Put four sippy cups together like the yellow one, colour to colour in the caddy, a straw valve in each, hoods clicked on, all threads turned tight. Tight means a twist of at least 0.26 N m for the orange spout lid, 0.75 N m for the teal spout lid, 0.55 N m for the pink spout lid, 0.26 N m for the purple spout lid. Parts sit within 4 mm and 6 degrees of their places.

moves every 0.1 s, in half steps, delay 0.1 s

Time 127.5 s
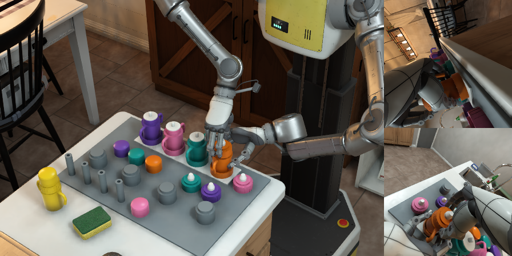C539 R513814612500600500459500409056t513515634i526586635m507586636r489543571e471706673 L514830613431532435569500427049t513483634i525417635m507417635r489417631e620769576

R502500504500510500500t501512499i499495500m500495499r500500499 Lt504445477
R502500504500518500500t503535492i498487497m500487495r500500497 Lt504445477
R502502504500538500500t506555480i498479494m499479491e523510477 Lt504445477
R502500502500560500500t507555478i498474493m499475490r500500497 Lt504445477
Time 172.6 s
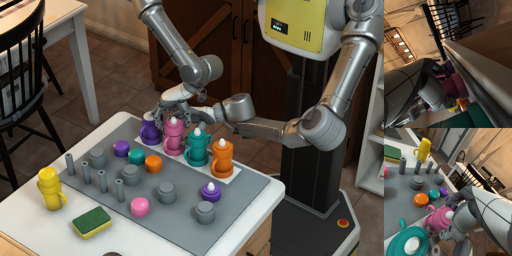C539 R476815639500600500400500503067t512510634i525592636m507592636r489544571e456716688 L477830640431532435569500427049t513483634i525417635m507416635r488416631e583784593

R502498502500400500500 Lt502446478
R502496502498420500500 Lt502446478
R502498500498446500500 Lt502446478
R502498500498468500500 Lt502446478
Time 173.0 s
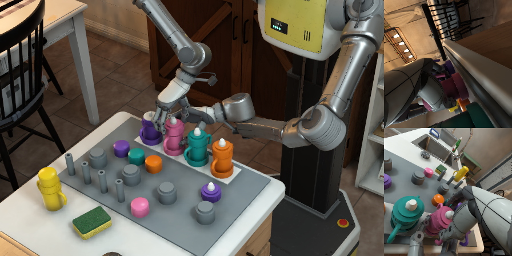C539 R476815639499600500421500439066t512510634i525592636m507592636r489544571e450710701 L477830640431532435569500427049t513483634i525418635m507416635r488416631e583784593

R502498500500484500500 Lt501446478
Lt501446478
Lt501446478
Lt501446478
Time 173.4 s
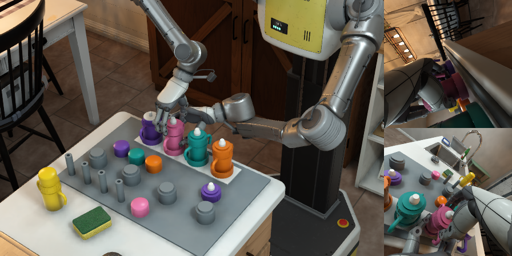C539 R476815639499600500428500430066t512510634i525592636m507592636r489544571e449708704 L477830640431532435569500427049t513483634i525418635m507416635r488416631e583784593

Lt501446478
Lt501446478
Lt501446478r501508499
R500498502 Lt501446478
Lt501446478
Lt501446478r500509498
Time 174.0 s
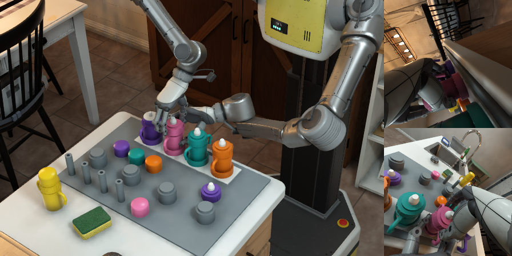C539 R476815639500600500428500431066t512510634i525592636m507592636r489544571e449708705 L477830640431532435569500427049t513483634i525418635m507416635r489416631e583784593

Lt501446478
Lt501446478
Rt500502500i500499500m500497500 Lt501446478
R504498500500502498500t501506500i500496500m500494500 Lt501446478
R506498500500506498500t501509500i500492499m500491499 Lt501446478
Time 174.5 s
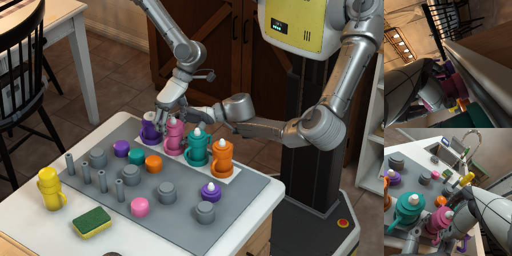C539 R476815639500600500428500431065t512511634i525592636m507590636r489544571e449708705 L477830640431532435569500427049t513483634i525418635m507416635r489416631e583784593

R506498500500506500500t502511500i500490499m500490499 Lt501446478
R504498500500506500500t500499500i500489500m500489500 Lt501446478
R504498502500510500500t500503499i500499500m500498499 Lt501446478
R504500502500520500500t502527495i499491499m499490497r500500498 Lt501446478
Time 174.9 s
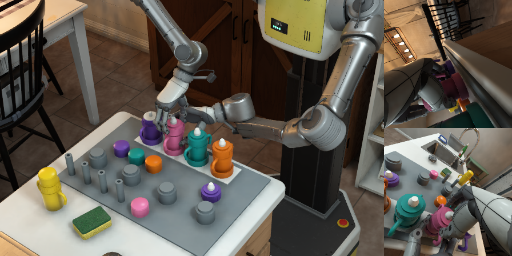C539 R476815639501600500424500435054t512513634i526582636m507582636r489544571e449709704 L477830640431532435569500427049t513483634i525418635m507417635r489417631e583784593

R504500502500538500500t505549485i498483496m499482493r500500497 Lt501446478
R502500500500562500500t507555478i498474493m499474490r500500497 Lt501446478
R502500500500586500500t506553479m499473490r500500497e526528436 Lt501446478
R502498500502604500500t507554478i497471492m499470489r500500497 Lt501446478
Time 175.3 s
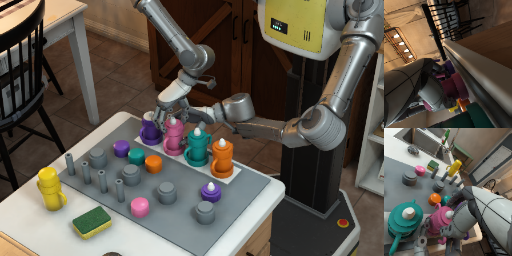C539 R476815639501600499406501465050t513518634i526583635m507584635r489544568e451712698 L477830640431532435569500427049t513483634i525418635m507416635r489416631e583784593

R502498500502612502500t507554477r500500497 Lt501446478
R502500500502612502500t507555477r500500497 Lt501446478
R500500502502612500500t507555477r500501497 Lt501446478i497533490
R500500502500612500500t507555477r500501497 Lt501446478
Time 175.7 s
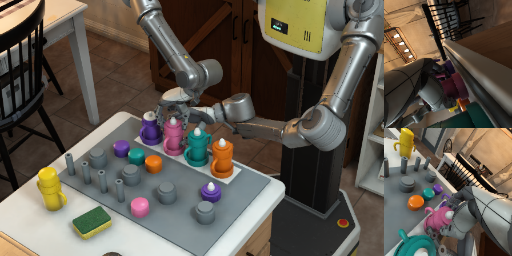C539 R476815639500600500411501545050t513518634i526583635m506584635r489544564e456720686 L477830640431532435569500427049t513483634i525418635m507416635r489416631e583784593

R500500502500612500500t507555477 Lt501446478
R500500504502612500500t507555477r500501498e500536496 Lt501446478
R500500504502612500500t507555477e498524500 Lt501446478
R500500502500612500500t507555477r500501499 Lt501446478
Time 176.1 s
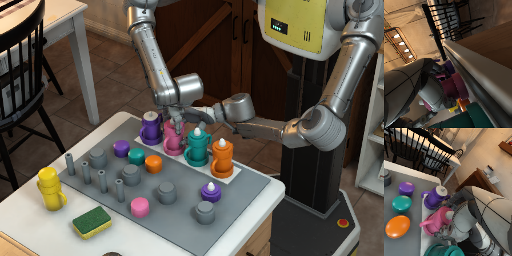C539 R476815639500600500473500596050t513518634i526583635m506584635r489545561e456729684 L477830640431532435569500427049t513483634i525418635m507416635r489416631e583784593

R500502504500612500500t507555477r500501499 Lt501446478
R500504504500608498500t507555477e473534542 Lt501446478
R500506504500590498500t507555477 Lt501446478
R500508504502572498500t507555477 Lt501446478
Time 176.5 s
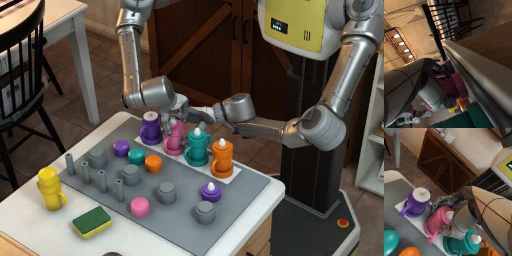C539 R476816639500600499550501586050t513518634i526583635m506584635r489546560e452735690 L477830640431532435569500427049t513483634i525418635m507417635r489416631e583784593

R500510502502556498500t507555477 Lt501446478
R500512502500546498500t507555477e484532531 Lt501446478
R500512504500540500500t507554477 Lt501446478
R500510504500538500500t507554477 Lt501446478
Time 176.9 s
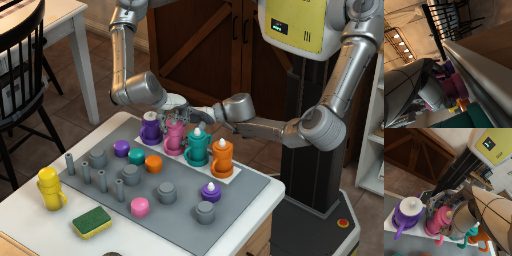C539 R476816639500600499580501560050t513518634i526583635m506584635r489546560e447738698 L477830640431532435569500427049t513483634i525418635m507417635r489416631e583784593

R500512502500538498500t507555477m499471489 Lt500446478
R502512502500540498500t507554477 Lt500446478
R500510504500540498500t507554477 Lt500446478
R500510504500540498500t507554477 Lt500446478m500517496
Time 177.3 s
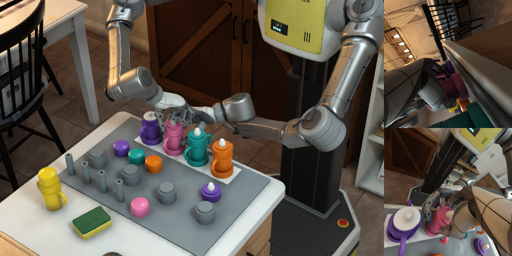C539 R476816639499600499594501535050t513518634i526583635m506584635r489546560e444740705 L477830640431532435569500427049t513483634i525418635m507417635r489416631e582784593

R502512502502538498500t507554477 Lt500446478
R502512502502540498500t507554477 Lt500446478
R502510504500540500500t507554477 Lt500446478
R500510504500538500500t507554477 Lt500446478
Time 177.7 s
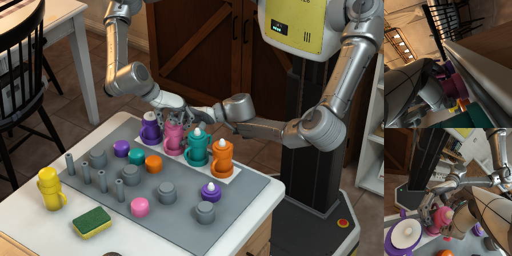C539 R476816639500600500600500507050t513518634i527583635m506584635r489546560e442740712 L477830640431532435568500427049t513483634i526418635m507417635r489416631e583784592

R502512504500528498500t507554477 Lt500445478i497532490
R502498500500496500500t507554477 L502498500500500500500t501445478
Rt507554477 Lt501445477r500508499
Rt507554477 Lt501445477
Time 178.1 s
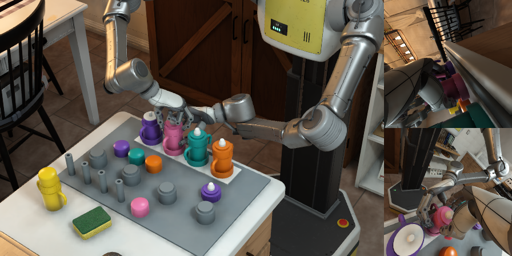C539 R476816639499600500600501501049t513518634i527583635m505583635r489546560e441739715 L477830640430533437567500425049t513483634i526418635m508417635r489417631e583784592

Rt507554477 Lt501445477
Rt507554477 Lt501445477
R504500502500504500500t507554477 Lt501445477
R504500500500514498500t507554477 Lt501445477
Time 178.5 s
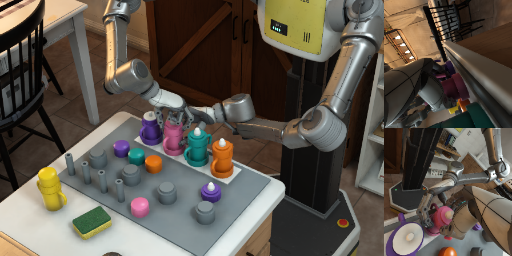C539 R476816639499600500600501500049t513518634i527583635m505583635r489546560e441740715 L477830640430533437567500426049t513483634i526418635m508417635r489417631e583784592

R502500500498526498500t507555477 Lt501445477
R502502502498524498500t507555477i495471492m500472490 Lt501445478
Rt507554477 Lt501445478
Rt507555477 Lt501445478
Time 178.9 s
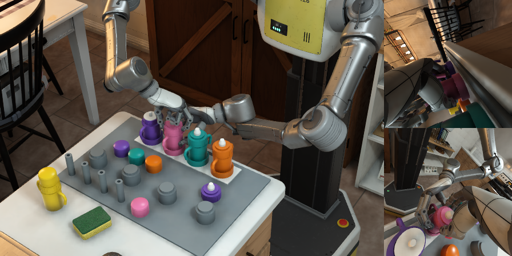C539 R476816639500600499599500489049t513518634i528583635m506583635r489546560e440739718 L477830640429533438566500425050t513484634i526419635m508417635r490417631e583784592

Rt507555477 Lt501444477
Rt507555477 Lt501444477
Rt507555477 Lt501445477
Rt505546484i495477494m500477492 Lt500453485i497525494m499513497r500506499
Rt502519497i498491499m500491498 Lt499481497i499510498m500505499r500502500
Rt500499500i500501500m499500500 L504498502t500501500i500499500m500500501r500499500
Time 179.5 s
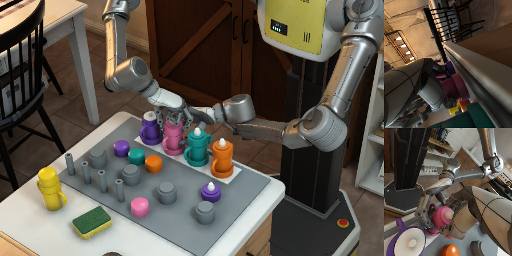C539 R476816639500600499599500489049t513518634i528583635m507583635r489546560e440739718 L477830640429533438566500425050t513484634i526419635m508417635r490417631e583783592

Rm499500500 Lm500499500
R502500502i499501500m500501500 Li500499500m500499500r500499500
Rt500501500i500501500 Lt500499499m500499499r500499500
R502498500t500499500i500503500m500502500 Lt500501500i500498500m500498500r500497500
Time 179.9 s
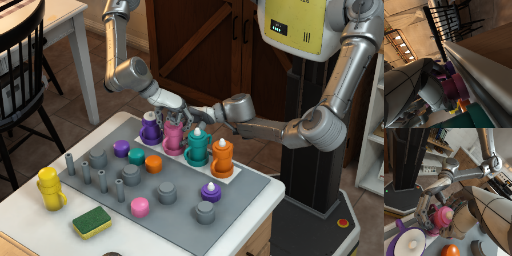C539 R476816639500600500599500488054t513515634i529584635m506585635r489546560e440740719 L477830640430533437567500426055t512487634i527417635m508415635r490415631e583784592

R502488500t499495500i499506500m500505500r500499503 Lt499504499i500494500m500494500r500494500
R504476500t499492500i498509500m500510500r500499506 L504498502t499506499i499489500m499491500r499491500
R506454498500496500500t499492500i498510500m500511500r500499506 L508496505t499506500i499489500m499490500r499490500
R508436494500488500500t499493500i498510500m500510500r500499506 L515492511t500503500i499494500m499494500r499494500
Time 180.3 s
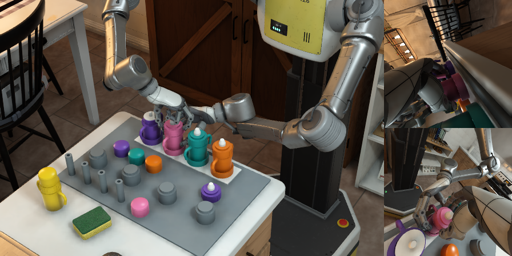C539 R476814639500600499599500487061t512512634i528589635m506589635r489546562e440738719 L477830640430533436568500426061t512489633i527412635m508411635r490411631e583784592

R517442479500464502500t499493500i499510500m500509500r500499505 L528484524t500500501i499499500m499498500r500498500
R525460458500438502500t499491500i499510500m500510500r500499504 L542476537i499502500m500501500r500501500e502502500
R532480442502416502500 L551472543i499503500m500502500r500502500e502504502
R538492435502404502500i500502500m500503500 L553470545t500499500m500503500r500502500e502508504
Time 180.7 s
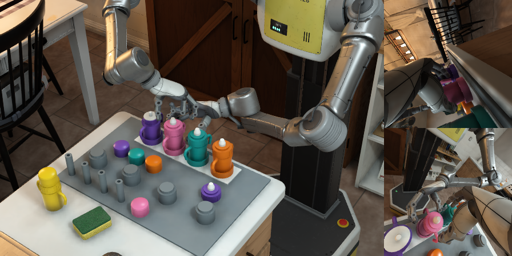C539 R479803635500600499599500513087t510501634i526604636m507604636r489544570e443734709 L483827646430533436568500426072t512493634i525405635m506404635r489404631e584785592

R540498433500400502500i500499500 L549472543e498510506
R540498435500398502500i500498500m500498500r500500501 L543476541r500501500e497510508
R538496437500398502500 L524484533e493508510
R540498437500398504500e615480385 L506490526e487506513
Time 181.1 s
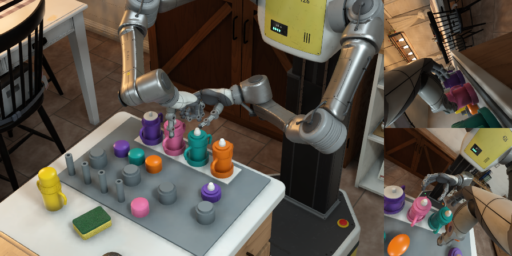C539 R485802622501600499572500569094t510497634i526606636m507607636r489544571e459734680 L492822653430533436568500426069t512492634i524407635m507406635r489406631e583787594

R538500435500398504500e620468400 L478498527e473506522
R538500433498398504500e619462416 L454502535e458506533
R536514436498398502500e610478433 L442504540e450506539
R534534438498398502500 L439504542500500500500e452506541
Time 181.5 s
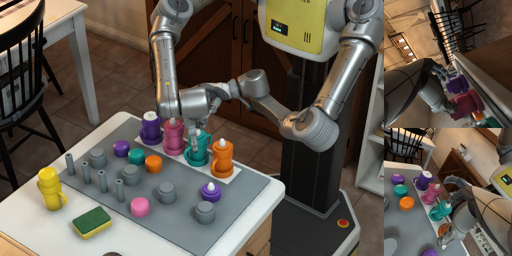C539 R493802606501600500496500600092t510497634i526605635m507606636r489544572e482728659 L488821661431532436568500427068t512492634i524407635m507407635r489406631e577789599

R534558440498400504500 L446504535e460504537
R532576440498404504500 L460502527e470500528
R531578448498416502500 L475502518e481498517
R526564460498434502500 L489500509
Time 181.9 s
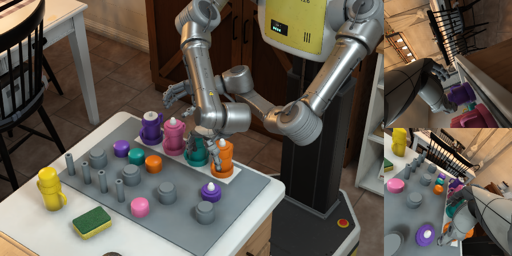C539 R500814592500600500430500571092t510497634i526605635m507606636r489544572e500730650 L477822668431532435568500427068t512492634i524407635m507407635r489406631e568790607

R515542477498458502500 L496500504
R507522490498478500500
R504508496498490500500 L500498504
hold
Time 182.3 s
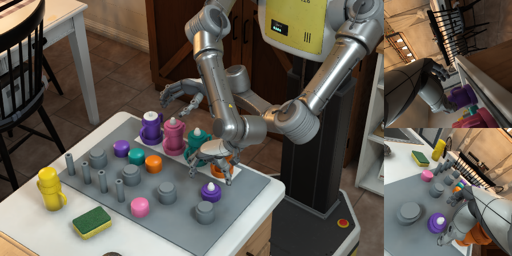C539 R504824586500600501410500543092t510497634i526605635m507606636r489544572e505734648 L475822669431532436568500427068t512492634i524407635m507407635r489406631e567790608

hold
R500498504
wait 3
R500498504
R498498504 L500500504
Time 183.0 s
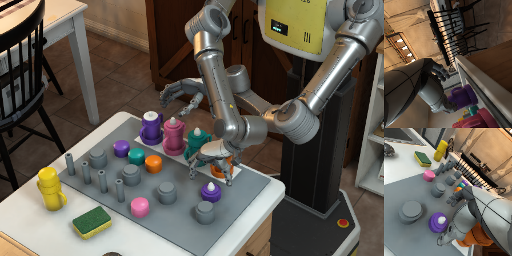C539 R504824586500600500409500542092t510497634i526605635m507606636r489544572e505734648 L475822669431533436568500427068t512492634i524407635m507407635r489406631e567790608

hold
R500498504
L500498502
hold
R502504502t500503500i500497500m500497500 L498498500
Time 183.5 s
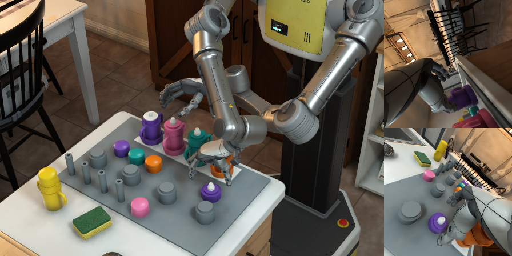C539 R504824586500600500409500542092t510497634i526605635m507606636r489544572e505734648 L475823669431533436568500427068t512492634i524407635m507407635r489406631e567790609

R502516504t501506500i500494500m500494500 L496502496500498500500
R502530504t501509500i500491500m500491500 L487506491
R502542504t502510500i500490500m500490500 L479508483
R502542502t502510500i500489500m500489500 L475510480
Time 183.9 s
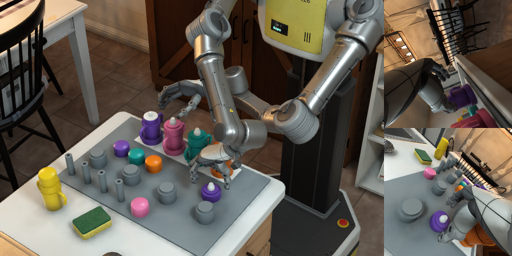C539 R504829586500600500409500542077t511504634i526597636m506598636r489544572e506737648 L473824667431533435569500427068t512492634i524407635m507407635r489406631e567790609

R502534502t502511500i500489500m500489500e502544504 L477510481
R502518502498498500500t502510500i500489500m500489500 L479508481
Rt501509500i500495500m500495500 L477510477500498500500e498490494
Rt500498500i500501500 L472512476e496490496
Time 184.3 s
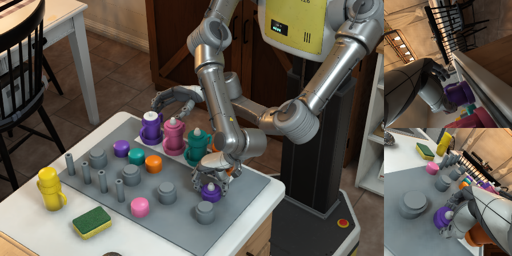C539 R504835586500600500409500541054t513515634i526585636m506585636r489544572e506744648 L468826663431533435569500427068t512492634i524407635m507407635r489406631e567789608

Rt501517498i499491499m500492498r500500498 L468514472e498492496
Rt503538490i498480496m500481494r500500497 L468514470e498494496
Rt506554479i497471493m499473490r500500497 L472512474
R500494504t506552479r500500497 L481508481
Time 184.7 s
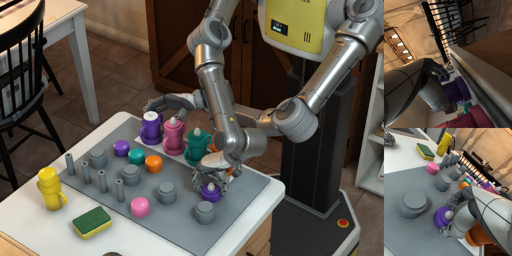C539 R504835586500600499409500541050t513518634i526584635m507583635r489544569e506744648 L461829656432533434569500428068t512492634i524407635m507407635r489406631e566788608

R500486504t507554477i497469491m499472489r500500497 L489504491
R500468504t506552478m500472490r500500497
R500442502t505547482i498472493m501475491r500500497 L500498502
R498420506500498500500t504540487i497476495m501479494r500501497
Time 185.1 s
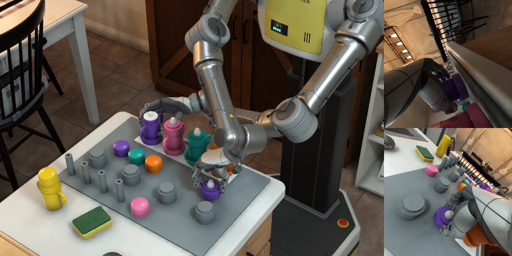C539 R504831586500600499409500541049t513518634i526584635m506583635r489544566e505741648 L459830654432533435569500428068t512492634i524407635m507407635r489406631e566788608

R495406512502494500500t502533491i497481496m500483495r500501497e469436514
R482406529502480500500t501525495i497485498m499487497r500501497
R461410557500458500500t500516497i499490498m499491498r500501497
R445418582500438500500t500512498i499491499m500493499
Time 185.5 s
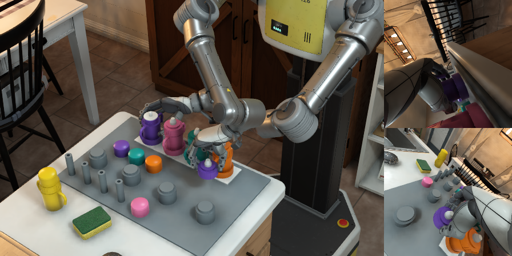C539 R501812590499600499405500530051t513517634i526584636m507583635r489545562e497725652 L459830654432533435569500428068t512492634i524407635m507407635r489406631e566788608

R434434598502426500500t501516498i499490499m500492499r500501499
R429456607502420500500t502528495i498486498m500487497r500501500
R429476607502418500500t504544486i497477495m500479493r500500501
R429490607502418500500t507556478i497471492m499473490
